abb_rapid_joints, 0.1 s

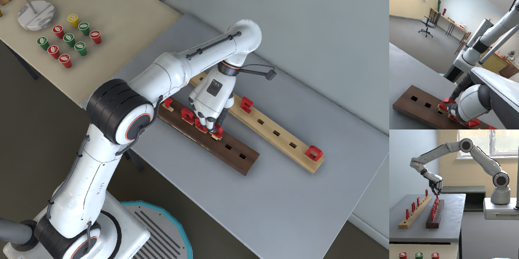R joints 1 38 75 -54 135 130, 559 -53 146, -4 -7 -100, -100 0 4, 0, tips 22 51 176, 24 79 178, 9 64 89, -15 61 79, -31 59 72. Torso joints 530. Base. Camera 193 -308 1035, 31 30 -90, 66 -75 -2
MoveAbsJ [1.2,37.8,75.3,-54.5,134.7,129.9], vmax, fine, tool0;
g_MoveTo 0.0;
Set_thumb [21.8,51.2,176.0];
Set_index [23.6,78.6,177.7];
Set_middle [9.3,63.5,88.9];
Set_ring [-14.7,60.8,79.4];
Set_little [-31.1,59.1,72.4];
Set_torso [530.0];
Set_base [0.0,0.0,0.0];

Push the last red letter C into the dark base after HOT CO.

MoveAbsJ [0.7,37.7,75.7,-54.2,133.5,130.4], vmax, fine, tool0;
Set_thumb [24.4,67.2,171.0];
Set_index [25.3,64.0,172.4];
Set_middle [9.3,63.5,88.7];
Set_ring [-14.2,60.7,79.4];
Set_little [-30.3,59.1,72.6];
Set_base [0.1,-0.1,0.0];
